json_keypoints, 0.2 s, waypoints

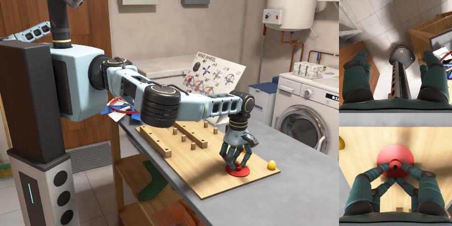R 226 -596 28, 0 0 -100, -87 50 0, 23, tips 18 -20 131, 19 19 132, -19 9 131, -19 -8 131. L 348 401 217, 0 0 -100, 57 -82 0, 112, tips 19 66 131, 19 -66 131, -19 -66 131, -19 66 131. Base. Camera -609 -862 553, 78 50 -37, 54 -84 0
{"right": {"points": [226.1, -596.1, 148.4, 244.7, -607.0, 28.4, 207.5, -585.5, 28.4], "thumb": [18.3, -20.0, 130.8], "index": [18.6, 19.2, 131.6], "middle": [-18.6, 8.8, 131.2], "ring": [-18.6, -8.3, 131.1]}, "left": {"points": [348.3, 400.5, 336.5, 385.9, 346.7, 216.4, 310.6, 454.8, 216.7], "thumb": [18.6, 66.1, 131.1], "index": [18.6, -66.1, 131.0], "middle": [-18.6, -66.1, 131.0], "ring": [-18.6, 66.1, 131.0]}, "base": [0.0, 0.0, 0.000]}

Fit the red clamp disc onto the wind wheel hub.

{"right": {"points": [226.0, -596.4, 148.0, 243.2, -606.1, 28.1, 209.6, -586.7, 28.0], "thumb": [18.3, -16.0, 129.8], "index": [18.6, 11.8, 129.0], "middle": [-18.6, 0.8, 128.7], "ring": [-18.6, -0.3, 128.6]}, "left": {"points": [348.2, 401.5, 336.2, 385.6, 346.9, 216.4, 311.4, 455.7, 216.1]}, "base": [0.1, 0.1, 0.000]}
